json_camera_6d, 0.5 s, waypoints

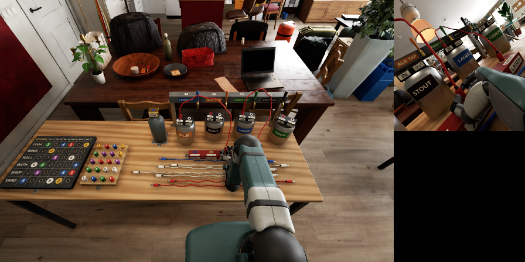R 164 110 1089, -55 -52 65, 82 -50 30, 1, tips 19 35 104, 18 58 108, 7 45 63. Base. Camera 949, 0 -65 -76
{"arm": {"position": [0.164, 0.110, 1.089], "rotation": [-0.171, -0.696, -0.697, 0.816, -0.497, 0.296], "gripper": 0.001, "thumb": [0.019, 0.035, 0.104], "index": [0.018, 0.058, 0.108], "middle": [0.007, 0.045, 0.063]}, "base": [0.000, 0.000, 0.000]}

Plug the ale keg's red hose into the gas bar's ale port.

{"arm": {"position": [0.168, 0.102, 1.071], "rotation": [-0.207, -0.819, -0.534, 0.814, -0.447, 0.370], "gripper": 0.013, "thumb": [0.017, 0.027, 0.106], "index": [0.017, 0.066, 0.107], "middle": [0.007, 0.043, 0.070]}, "base": [0.000, 0.000, 0.000]}
